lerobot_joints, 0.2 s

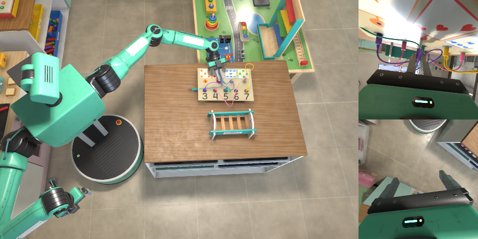R joints 98 46 -64 116 -70 115 -104, 458 -203 385, 0 0 -100, 0 100 0, 110. L joints 124 109 -136 60 152 -63 -95, 387 825 92, 79 -35 -51, 40 92 0, 13. Torso joints 605. Base. Camera 770 72 1491, -24 25 -94, 69 72 1
{"right_j1.pos": 97.5, "right_j2.pos": 45.7, "right_j3.pos": -64.2, "right_j4.pos": 116.4, "right_j5.pos": -69.9, "right_j6.pos": 114.9, "right_j7.pos": -103.6, "right_grip.pos": 100, "left_j1.pos": 123.8, "left_j2.pos": 108.6, "left_j3.pos": -136.4, "left_j4.pos": 59.5, "left_j5.pos": 152.3, "left_j6.pos": -62.8, "left_j7.pos": -94.7, "left_grip.pos": 12, "t1.pos": 605.3, "forward.pos": 0.0, "left.pos": 0.0, "turn_left.pos": 0.0}

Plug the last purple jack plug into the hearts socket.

{"right_j1.pos": 97.6, "right_j2.pos": 45.7, "right_j3.pos": -64.1, "right_j4.pos": 116.4, "right_j5.pos": -69.9, "right_j6.pos": 114.9, "right_j7.pos": -103.5, "right_grip.pos": 100, "left_j1.pos": 124.4, "left_j2.pos": 109.1, "left_j3.pos": -136.2, "left_j4.pos": 59.2, "left_j5.pos": 151.4, "left_j6.pos": -63.5, "left_j7.pos": -94.5, "left_grip.pos": 8, "t1.pos": 605.2, "forward.pos": 0.0, "left.pos": 0.0, "turn_left.pos": 0.0}
